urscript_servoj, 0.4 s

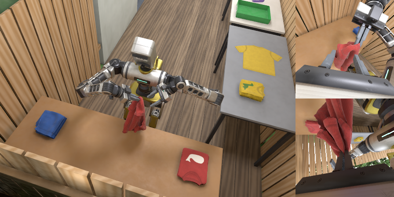R joints 86 23 -49 101 -53 83 -30, 316 35 1236, -39 72 -57, -88 -47 1, 4. L joints 124 70 -74 131 -57 67 -159, 314 122 1251, 39 -65 -65, -81 -58 10, 56. Torso joints 425. Base. Camera 1151 289 2322, -61 -14 -78, -31 95 7
servoj([1.5026, 0.4098, -0.8588, 1.7573, -0.9267, 1.4556, -0.5320]) # right
rq_move(247) # right
servoj([2.1599, 1.2286, -1.2845, 2.2856, -0.9977, 1.1766, -2.7824]) # left
rq_move(125) # left
set_torso([0.425])
set_base([0.000, 0.000, 0.0000])

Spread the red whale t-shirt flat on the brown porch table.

servoj([1.6732, 0.4288, -0.8693, 1.6951, -0.9537, 1.5373, -0.4082]) # right
rq_move(246) # right
servoj([2.1305, 1.3419, -1.2721, 2.2189, -0.9096, 1.2112, -2.7223]) # left
rq_move(116) # left
set_base([0.000, 0.000, -0.0001])
